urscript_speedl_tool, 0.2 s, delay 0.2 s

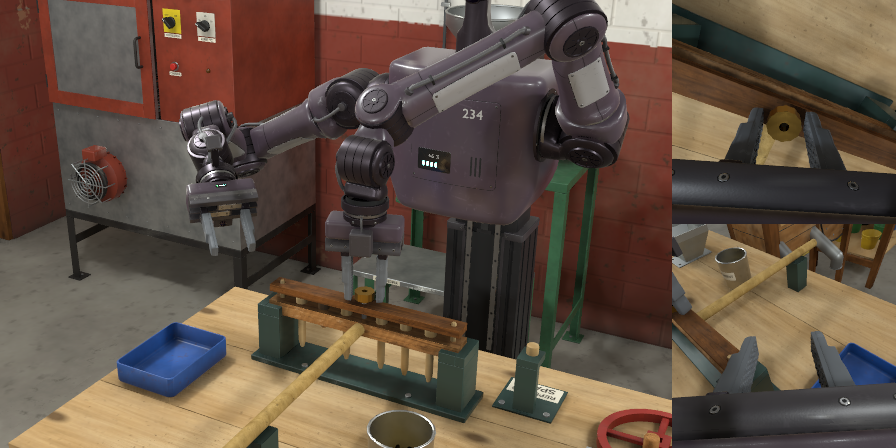R -162 577 1304, 25 44 -86, -96 0 -28, 48. L 44 619 1223, 1 100 0, 98 -1 -19, 37. Base. Camera 1631, 0 38 92, 100 0 0

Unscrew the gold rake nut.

speedl(in_tool([0.000, 0.000, 0.000, 0.00, 0.00, 0.00]), a=5) # right
rq_move(144) # right
speedl(in_tool([0.000, -0.001, 0.000, 0.00, 0.02, 2.08]), a=5) # left
rq_move(169) # left
set_base([0.000, 0.000, 0.00])
